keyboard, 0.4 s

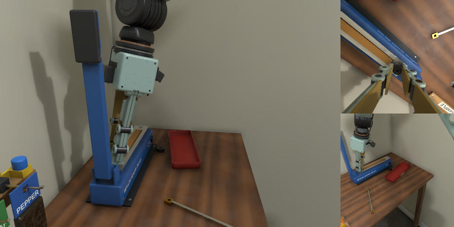R -131 296 571, -20 97 -11, 43 -1 -90, 24. Camera 400, 0 32 95, 100 -1 0

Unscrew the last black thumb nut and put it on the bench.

> a2 w1 q31 x4
